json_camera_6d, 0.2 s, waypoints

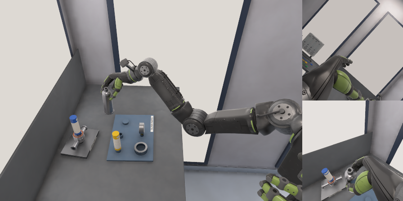R -187 -24 996, -52 83 19, -61 -52 60, 32, tips 14 22 124, 23 69 125, 6 70 126, -10 41 58, -21 40 53. L 234 117 394, -57 -52 64, 80 -19 57, 96, tips 15 12 123, 21 -106 124, 4 -106 125, -13 -107 122, -28 -104 102. Base. Camera 851, 0 -76 -65
{"right": {"position": [-0.187, -0.024, 0.996], "rotation": [-0.595, -0.199, -0.779, -0.611, -0.517, 0.599], "gripper": 0.032, "thumb": [0.014, 0.022, 0.124], "index": [0.023, 0.069, 0.125], "middle": [0.006, 0.070, 0.126], "ring": [-0.010, 0.041, 0.058], "little": [-0.021, 0.040, 0.053]}, "left": {"position": [0.234, 0.117, 0.394], "rotation": [0.174, -0.836, -0.520, 0.803, -0.186, 0.567], "gripper": 0.096, "thumb": [0.015, 0.012, 0.123], "index": [0.021, -0.106, 0.124], "middle": [0.004, -0.106, 0.125], "ring": [-0.013, -0.107, 0.122], "little": [-0.028, -0.104, 0.102]}, "base": [0.000, 0.000, 0.000]}

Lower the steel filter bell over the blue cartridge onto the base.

{"right": {"position": [-0.232, -0.033, 0.950], "rotation": [-0.623, -0.232, -0.747, -0.550, -0.549, 0.629], "gripper": 0.017, "thumb": [0.017, 0.044, 0.119], "index": [0.022, 0.057, 0.123], "middle": [0.006, 0.059, 0.122], "ring": [-0.010, 0.042, 0.057], "little": [-0.021, 0.041, 0.052]}, "left": {"position": [0.235, 0.117, 0.394], "rotation": [0.174, -0.836, -0.520, 0.803, -0.185, 0.566], "gripper": 0.096, "thumb": [0.015, 0.012, 0.123], "index": [0.021, -0.106, 0.124], "middle": [0.004, -0.106, 0.125], "ring": [-0.013, -0.107, 0.122], "little": [-0.028, -0.104, 0.102]}, "base": [0.000, 0.000, 0.000]}
